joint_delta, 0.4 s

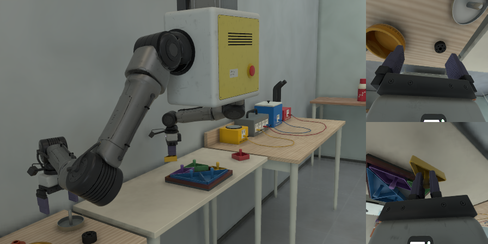R joints 25 41 -38 80 48 -81 -23, 495 -379 857, 0 0 -100, 69 -73 0, 14. L joints -7 43 -9 113 41 -95 22, 346 383 905, 0 0 -100, 0 -100 0, 94. Torso joints 496. Base. Camera -602 995 1357, 59 -79 -19, -81 -59 -4

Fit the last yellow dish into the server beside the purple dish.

R396582523696510477594494 L500500500500499500500500 B500500500
